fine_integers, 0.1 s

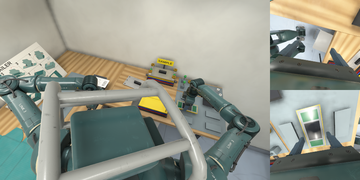R 546 -292 888, 0 0 -100, -100 9 0, 75. L 320 221 998, 0 0 -100, 100 -10 0, 110. Base. Camera -26 -53 1654, 62 13 -77, 23 -97 2
54620,-29162,88825,21150,-23227,-85,7533,31980,22122,99770,23250,21078,19,11000,0,0,0

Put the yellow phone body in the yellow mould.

54696,-29098,88025,21049,-23319,-85,7533,32009,22096,99768,23249,21079,18,11000,5,18,-1
